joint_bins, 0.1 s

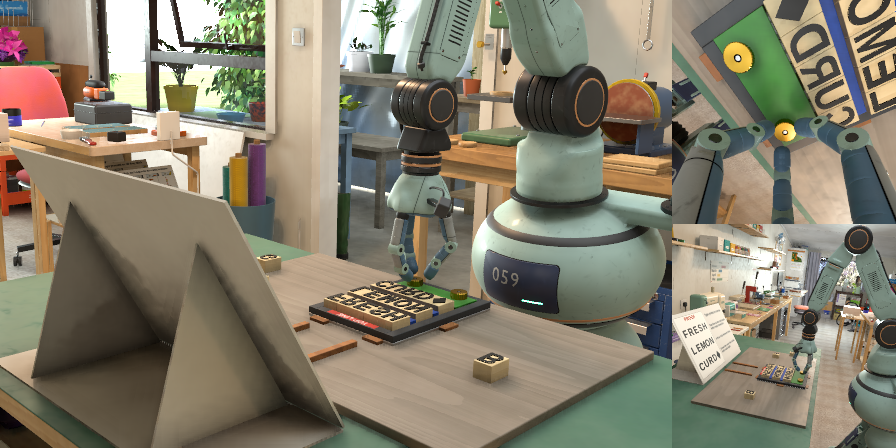R joints 7 17 139 2 16 51, 301 -37 53, 0 0 -100, 51 -86 0, 25, tips 0 -19 146, 19 9 146, -18 8 146. Torso joints 290. Base. Camera 1264 735 412, -69 -68 -23, -70 71 2

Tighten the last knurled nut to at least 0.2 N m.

127 123 128 127 133 117 70 128 122 128 133 131 128 124 132 128 128 128 128 128
